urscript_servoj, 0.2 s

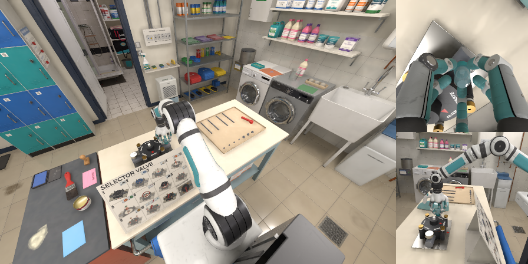R joints 3 53 72 -1 54 -168, 719 -37 98, 0 -2 -100, -97 24 0, 38, tips 0 -27 146, 27 -8 147, 16 22 147, -16 22 147, -26 -9 147. Torso joints 767. Base. Head -33 44. Camera 12 142 856, 59 -39 -70, -55 -83 0
servoj([0.0516, 0.9284, 1.2625, -0.0175, 0.9484, -2.9391])
rq_move(193)
set_thumb([0.000, -0.027, 0.146])
set_index([0.027, -0.008, 0.147])
set_middle([0.016, 0.022, 0.147])
set_ring([-0.016, 0.022, 0.147])
set_little([-0.026, -0.009, 0.147])
set_torso([0.767])
set_base([0.000, 0.000, 0.0000])
set_head([-0.5842, 0.7765])

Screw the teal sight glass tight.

servoj([0.0521, 0.9286, 1.2624, -0.0170, 0.9485, -2.9742])
set_index([0.026, -0.008, 0.147])
set_base([0.000, 0.000, -0.0001])
